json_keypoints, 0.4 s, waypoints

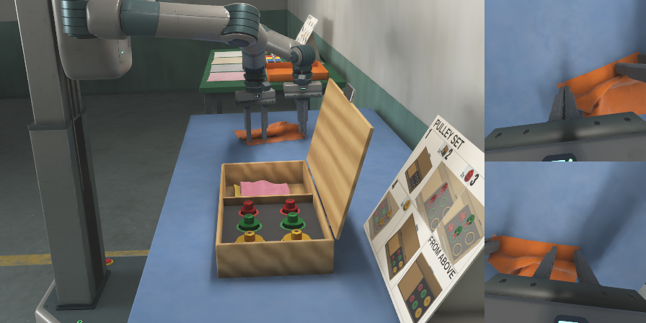R 542 38 821, 0 1 -100, -96 -28 0, 44. L 706 86 831, 0 0 -100, -100 -2 0, 2. Base. Camera 518 -1786 1379, -1 94 -33, 100 0 -4
{"right": {"points": [542.4, 37.1, 941.3, 572.9, 46.5, 821.4, 511.9, 28.9, 821.3]}, "left": {"points": [705.9, 85.4, 950.6, 694.6, 85.3, 830.7, 716.8, 85.8, 830.6]}, "base": [0.0, 0.0, 0.000]}

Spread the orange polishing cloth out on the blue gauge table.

{"right": {"points": [542.2, 36.9, 938.1, 572.8, 46.5, 818.2, 511.8, 28.9, 818.0]}, "left": {"points": [705.8, 85.4, 950.7, 695.6, 85.3, 830.8, 715.6, 85.8, 830.7]}}
